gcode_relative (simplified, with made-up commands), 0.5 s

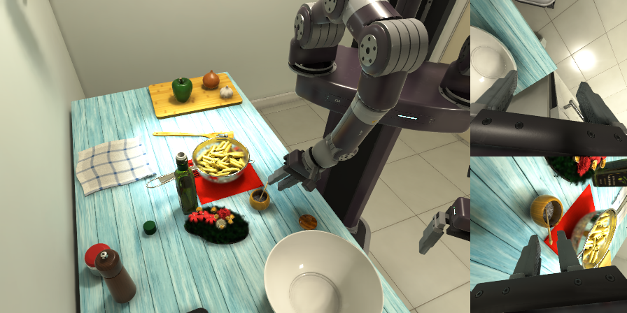R 273 -193 74, 11 -62 -78, 27 -73 62, 28. L 449 189 230, 0 0 -100, 0 100 0, 94. Camera 879 -67 757, -66 -28 -69, -40 92 1

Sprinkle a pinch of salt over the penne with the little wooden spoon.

T1 G91 G1 X-8.8 Y-16.2 Z-14.0 A-0.1 B0.1 C-0.4 S22.7
